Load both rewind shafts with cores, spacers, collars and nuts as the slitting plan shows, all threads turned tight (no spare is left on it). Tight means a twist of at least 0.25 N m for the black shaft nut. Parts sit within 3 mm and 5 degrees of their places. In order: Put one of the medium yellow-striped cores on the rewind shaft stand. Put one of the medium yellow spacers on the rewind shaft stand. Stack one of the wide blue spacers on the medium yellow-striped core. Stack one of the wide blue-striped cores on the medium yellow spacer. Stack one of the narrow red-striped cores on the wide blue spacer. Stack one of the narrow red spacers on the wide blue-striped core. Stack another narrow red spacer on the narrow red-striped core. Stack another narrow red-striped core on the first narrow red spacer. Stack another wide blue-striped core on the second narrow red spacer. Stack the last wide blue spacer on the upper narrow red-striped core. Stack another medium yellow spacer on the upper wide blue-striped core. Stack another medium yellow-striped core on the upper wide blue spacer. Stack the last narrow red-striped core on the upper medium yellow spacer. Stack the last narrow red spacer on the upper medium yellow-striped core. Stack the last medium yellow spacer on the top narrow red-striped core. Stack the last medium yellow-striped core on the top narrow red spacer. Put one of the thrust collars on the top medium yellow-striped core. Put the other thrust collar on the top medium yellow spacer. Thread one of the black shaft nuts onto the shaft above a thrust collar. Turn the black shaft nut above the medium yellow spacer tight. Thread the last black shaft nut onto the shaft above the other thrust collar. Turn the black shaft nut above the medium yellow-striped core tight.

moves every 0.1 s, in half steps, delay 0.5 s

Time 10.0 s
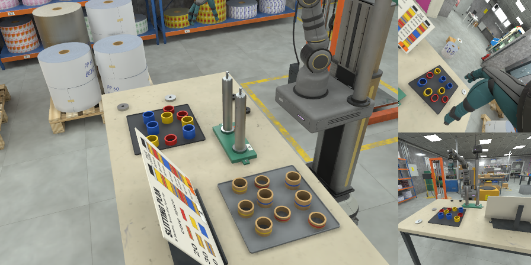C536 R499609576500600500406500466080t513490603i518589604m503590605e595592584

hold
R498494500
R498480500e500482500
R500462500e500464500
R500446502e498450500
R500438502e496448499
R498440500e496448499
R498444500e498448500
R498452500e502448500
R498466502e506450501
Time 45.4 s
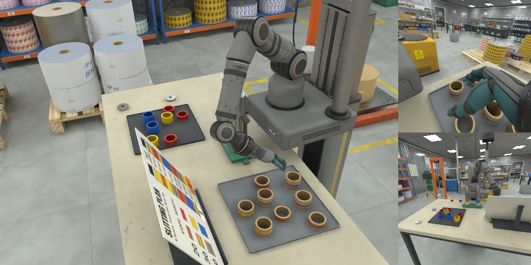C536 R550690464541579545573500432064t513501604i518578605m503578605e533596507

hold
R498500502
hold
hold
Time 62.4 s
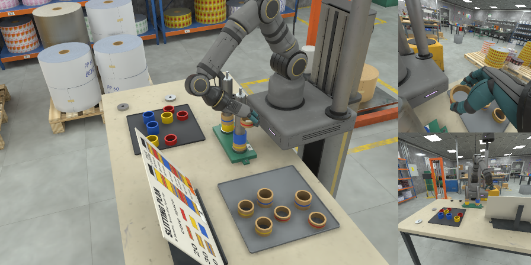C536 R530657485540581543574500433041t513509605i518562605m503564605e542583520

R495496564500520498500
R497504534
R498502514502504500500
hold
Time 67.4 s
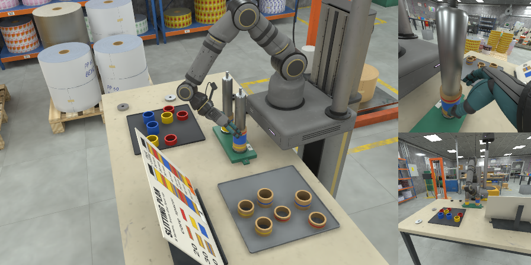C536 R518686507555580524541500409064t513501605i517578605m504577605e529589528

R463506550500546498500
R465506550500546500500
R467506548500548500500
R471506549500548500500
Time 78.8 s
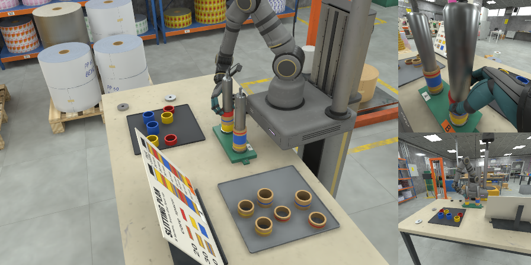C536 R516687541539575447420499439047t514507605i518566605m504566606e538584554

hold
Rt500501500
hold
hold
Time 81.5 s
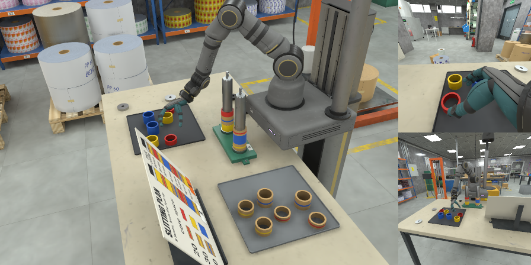C536 R460699538489573432401500516065t513501605i518578605m503578606e523597553

R502498500
hold
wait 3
R497516492
R494532481
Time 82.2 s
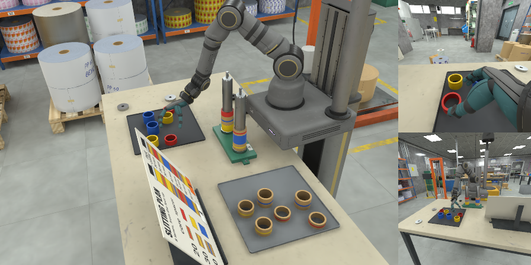C536 R460700538488573432401500517065t513501605i518578605m503578606e522597553

R494546473
R494550469t500501500i500498500m500498500
R495542475t500504500i500495500m500496500
R496532481
R497518490t500504500i500495500m500495500
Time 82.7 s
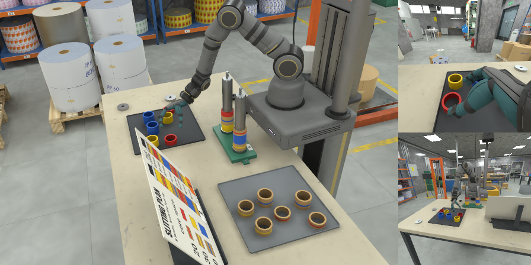C536 R460700538488573432401500517065t513501605i518578605m503578606e522598553

Rt500504500i500495500m500495500
Ri500495500m500495500
Rt500504500i500495500m500495500
Ri500495500m500495500
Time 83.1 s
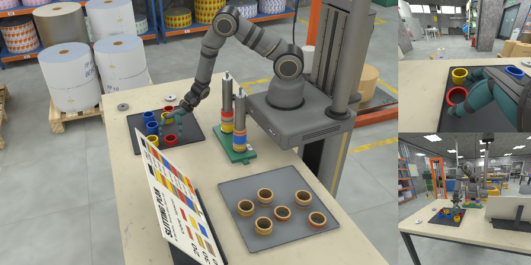C536 R459708533488573432401500517062t513501605i518576605m504577606e518604552

Rt500504500i500495500m500494500
Rt500499500i500499500m500494500
Rt500501500i500499500m500499500
Rt500509499i500495499m500498499
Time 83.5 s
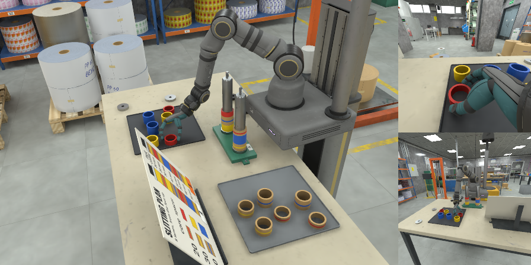C536 R459711532488573432401500517051t513506605i518570605m504571606e516606551

Rt501518498i500490498m500496498
Rt501522497i500487498m500494498
R500494500m500493498
R502470498500498498500t501522496i499485497m500491498
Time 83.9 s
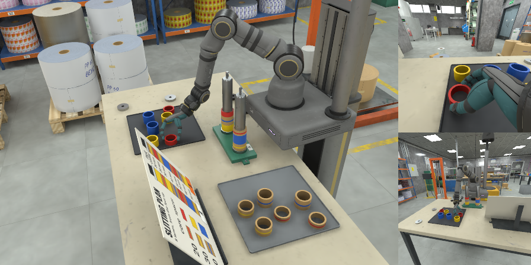C536 R459711532488573432401500517046t513506605i518566605m504565606e516606551

R506442497500492500500
R517422490500478500500
R530416486500466500500
R539422483500456500500
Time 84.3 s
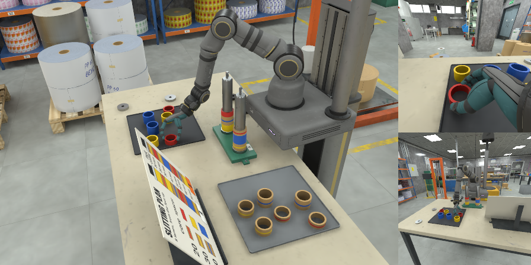C536 R459711532488573432401500517043t513509604i518565605m503565605e516606551

R545430480500452498500
R545436480500450498500
R545438478500450498500
R547438478500450500500
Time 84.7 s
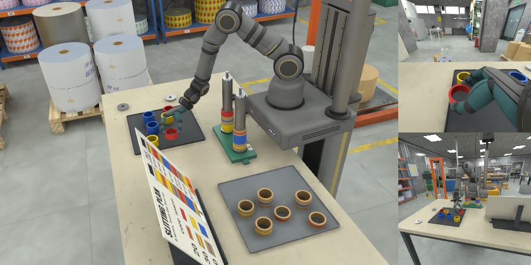C536 R461701531493573432400500510043t513509604i517564605m503565605e520599551

R548438476498452500500
R550436476498452500500
R548436476498450498500
R548434476500450498500
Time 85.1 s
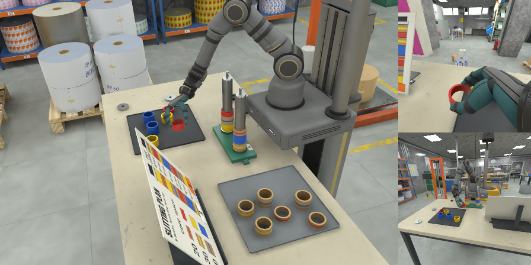C536 R469689527512573433402500483043t513509604i517564605m503565605e527591550

R548434476500450498500
R548432476500450500500
R548430476498450500500
R546428476498450498500
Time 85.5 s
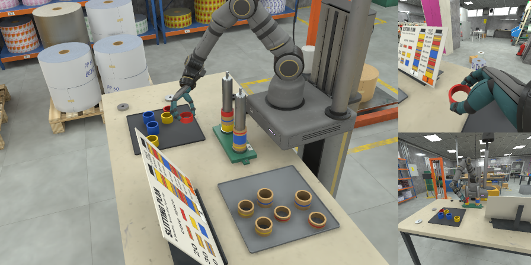C536 R478678523530573438410499456043t513509604i517564605m503565605e532587548

R546428476500452498500
R546430474500452498500
R548432474500450500500
R548436476498450500500
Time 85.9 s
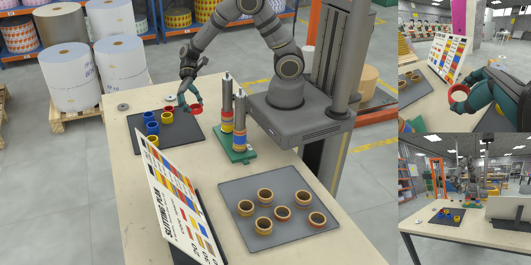C536 R487667520546573450427500432042t513509604i517564605m503564605e537583545

R547440478498450498500
R549446480500452498500
R553452481500452498500
R557460481500452500500
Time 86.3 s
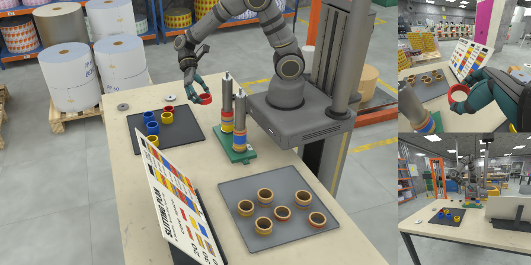C536 R495655516559573465449500414042t513509604i517564605m503564605e542580543

R559468484500452500500
R561476484500452498500
R560482486500452498500
R560488486500454498500
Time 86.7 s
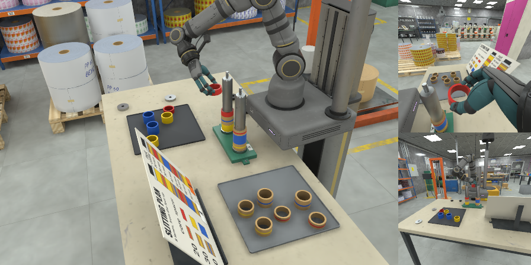C536 R504645512566573484476500403042t513509604i517564605m503564605e546578540

R556494489500458500500
R545498492500468500500
R533504494498478500500
R516504498498488498500
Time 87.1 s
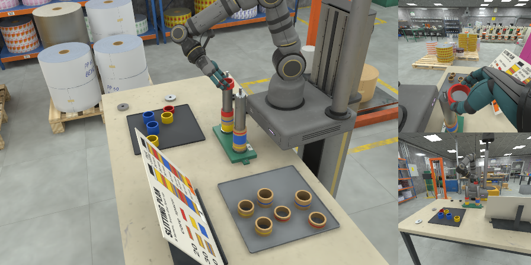C536 R515639510568573504505501400042t513509604i517564605m503564605e550576538

R506502499
hold
hold
R500512500499500508500
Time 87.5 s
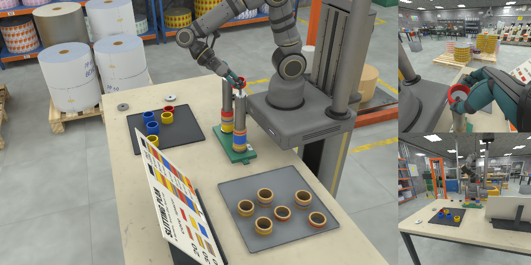C536 R524638509565573519528501404042t513509604i517564605m503564605e554575537

R500528500496500516500
R500544500496500518500
R500554502496500514500
R498562502497500506500
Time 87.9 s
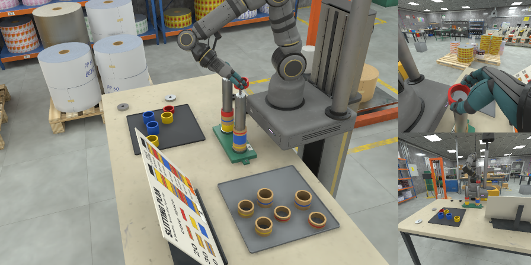C536 R525639508565573521531500405042t513509604i517564605m503564605e554575536

R498570502500500498500
R496584499504500488500
R496598499506500483500t500522497m501494499
R496608499
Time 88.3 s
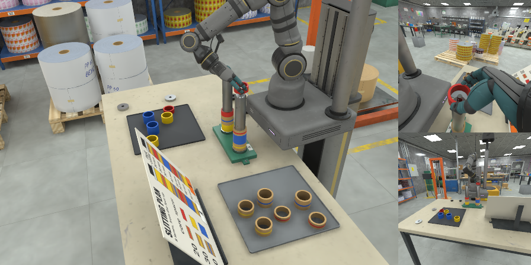C536 R526644508560578520531500405042t513509604i517564605m503564605e555575536

R498608500
R500596500
R500580502500500500500
R500558502
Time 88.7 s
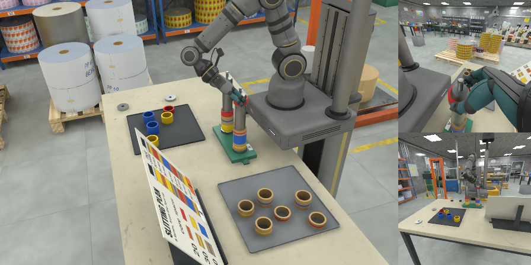C536 R525657508562576520531500405042t513509604i517564605m503564605e549577536

R500540500t502517498i500489498m500495499
R500522500t501506500i500496500m500498500
Rt500499500i500501500m500501500
Rt500499500i500501500
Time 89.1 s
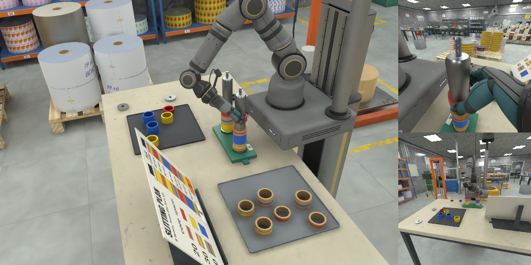C536 R525675508565573522531500405042t511509605i518564605m504564605e536584534

Rt499498500i500502500m500502500
Rt499498500i500502500m500503500
Rt500495500i499507500m500508500
Rt500492500i500511500m500511500
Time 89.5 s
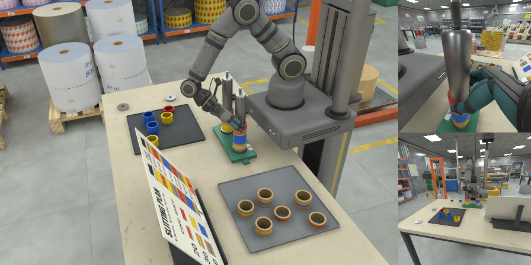C536 R525682508566572522531500405044t512508605i518565605m503565605e530588534

Rt501495500
hold
hold
hold
R475494491
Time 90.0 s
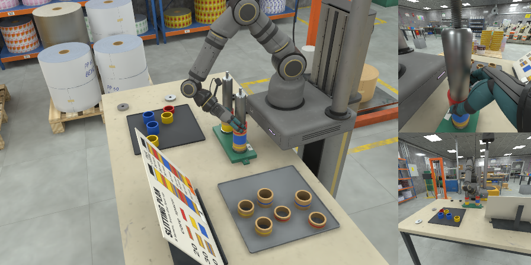C536 R525682508565573522531500405053t512504605i518570605m503570605e530588534

R455490474500498500500
R452494439500490502500
R466502407500482502500
R490510382499476504500
R511516374497476504500e487534434
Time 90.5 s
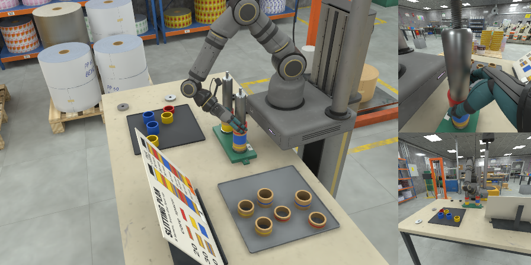C536 R525682508565573522531500405064t512500605i518578605m503577605e530588534

R525518372497476506500
R533520373497476506500
R537518374497476504500
R543520377496478503500
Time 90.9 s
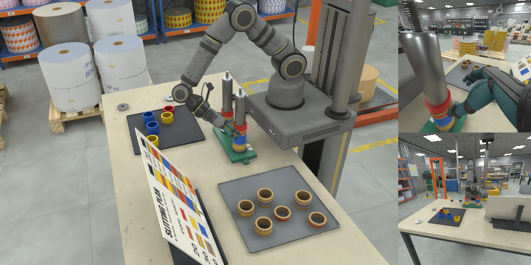C536 R518681497563573526538500407064t512500605i518578605m503577605e526591530

R546520379496480503500
R550522382496482503500
R554522382496484503500
R556522384495484505500
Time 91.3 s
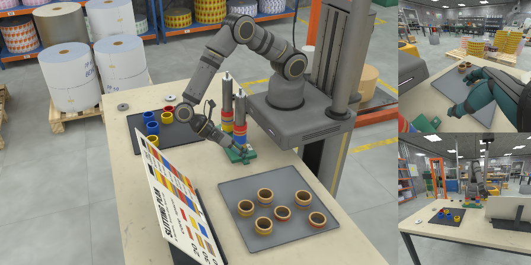C536 R522684475557575535551501414064t512500605i518578605m503577605e524598519

R558522387495484505500
R559524389496484503500
R558530399496486503500
R554534414496488503500
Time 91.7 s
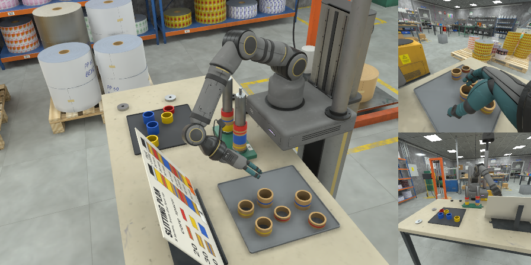C536 R529688454551576540562500421064t512500605i518578605m503577605e524606507

R542536445
R528534473498496502500
R513522494
R504512501
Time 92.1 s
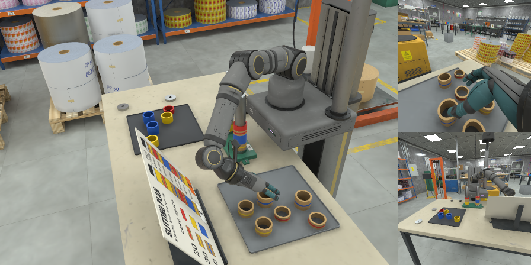C536 R539692434545578543569500428064t512500605i518578605m503577605e528618494

hold
hold
hold
hold
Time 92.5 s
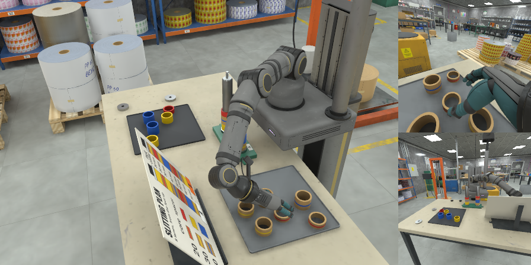C536 R546699425542579544573500431064t512500605i518578605m503577605e534629486

hold
hold
R497496504
hold
hold
R500498502
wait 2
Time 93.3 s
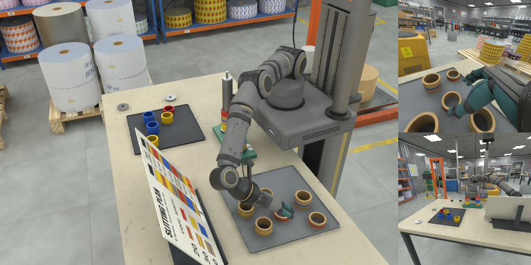C536 R546699425541580544573500431064t512500605i518578605m503577605e534630486

R507516507
R515534512
R518548517
R518550519t500502500i500498500m500497500
R514544518t500504500i500495500m500495500
R512534514t500504500
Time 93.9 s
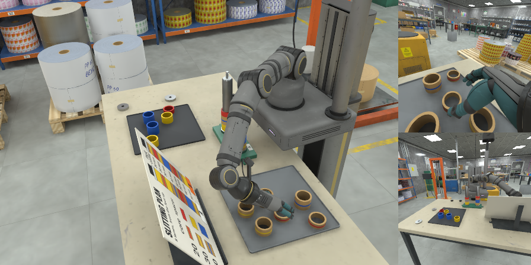C536 R546699425541580544573500431064t512500605i518578605m503577605e534630486

R507518509t500504500i500495500m500495500
Rt500504500i500495500m500495500
R500500502t500504500i500495500m500495500
Rt500504500i500495500m500495500
